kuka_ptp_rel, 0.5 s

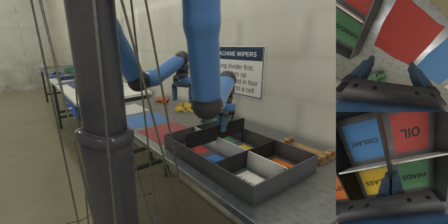R joints -11 4 98 4 -107 35, 431 -130 109, -10 5 -99, 39 92 0, 9. L joints -7 22 87 0 -110 7, 561 160 187, 0 0 -100, 0 100 0, 94. Torso joints 816. Base. Camera -548 -556 512, 77 57 -29, 58 -81 -5

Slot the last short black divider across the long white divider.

R: PTP_REL {A1 -0.03, A2 -0.09, A3 -0.45, A4 -0.01, A5 0.54, A6 0.00}
R: GRIP(0.0)
